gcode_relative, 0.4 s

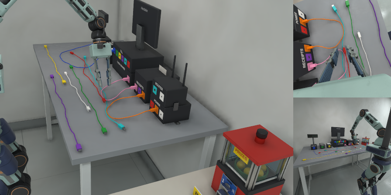R 540 -66 956, 1 -44 -90, -100 -1 -1, 32. Base. Camera 156 -1303 1547, 40 79 -46, 91 -41 8

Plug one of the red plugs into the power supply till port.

M100 (base) 0.0 -6.0 0.0
